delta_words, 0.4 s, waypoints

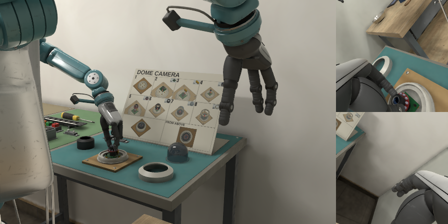R 130 118 507, 0 100 0, 71 0 70, 96, tips 15 -12 123, 21 106 124, 4 106 125. L -176 337 963, 2 100 -2, -68 2 73, 8, tips 16 -31 124, 15 -63 125, 6 -45 63. Base. Camera 392, 0 23 97, 100 -1 0

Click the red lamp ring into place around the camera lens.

R away 1 L left 2 down 14 away 1 tipaway 0 close 8t501486496i502513496m500500500 B500500500
